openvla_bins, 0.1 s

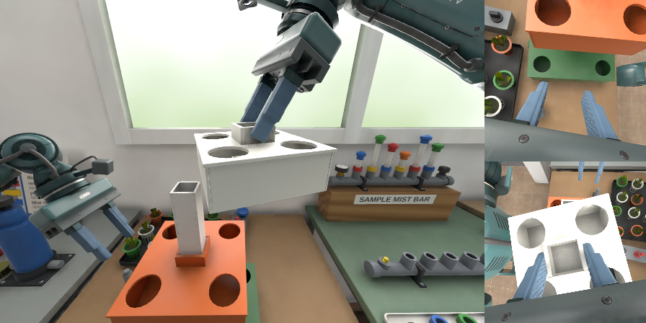R 15 -48 235, -47 87 16, -31 -33 89, 47. L -252 161 337, 51 83 22, -15 34 -93, 46. Base. Head 0 20. Camera 502, 0 -94 -34

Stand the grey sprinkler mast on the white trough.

111 128 125 129 140 133 87 121 140 140 128 124 124 107 128 128 128 128 128
